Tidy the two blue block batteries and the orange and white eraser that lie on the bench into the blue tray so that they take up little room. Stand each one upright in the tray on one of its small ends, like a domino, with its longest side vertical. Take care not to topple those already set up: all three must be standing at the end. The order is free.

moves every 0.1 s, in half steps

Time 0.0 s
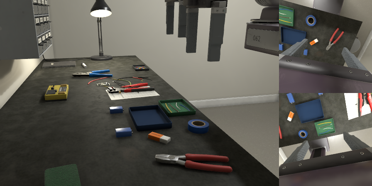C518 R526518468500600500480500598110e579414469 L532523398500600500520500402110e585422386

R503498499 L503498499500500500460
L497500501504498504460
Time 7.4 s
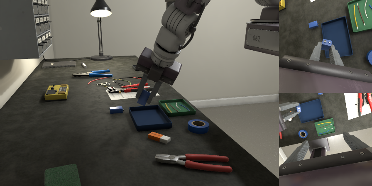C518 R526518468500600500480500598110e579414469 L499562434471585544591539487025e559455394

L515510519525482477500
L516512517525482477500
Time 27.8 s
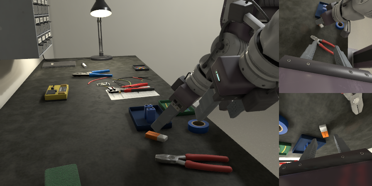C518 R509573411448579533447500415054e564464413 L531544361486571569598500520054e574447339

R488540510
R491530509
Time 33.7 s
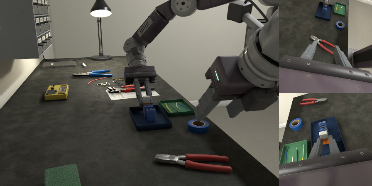C518 R501575453516561422402500480021e537492491 L531544361486571569598500520054e574447339

R502510496
hold
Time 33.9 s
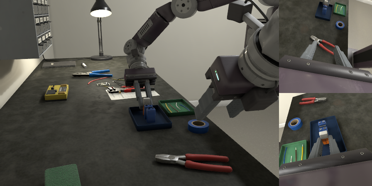C518 R501576452516561422402500480021e538493491 L531544361486571569598500520054e574447339

R503506499
hold
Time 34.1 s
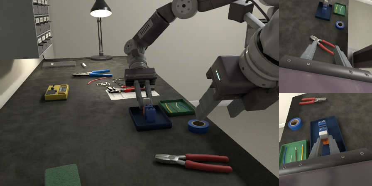C518 R501576452515561422402500480021e538494491 L531544361486571569598500520054e574447339

hold
R503506499503500499533
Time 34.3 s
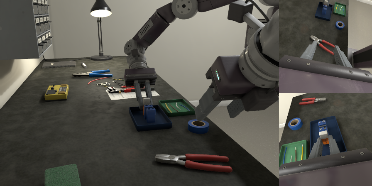C518 R501576452515561422402500480021e538494491 L531544361486571569598500520054e574447339

hold
hold
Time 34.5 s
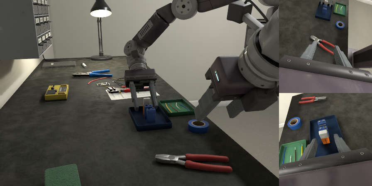C518 R502577452516561423402500480054e538494491 L531544361486571569598500520054e574447339

hold
hold
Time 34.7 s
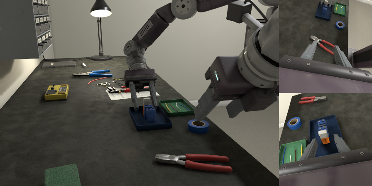C518 R501577452516561423402500480054e537494490 L531544361486571569598500520054e574447339

R503496499
hold
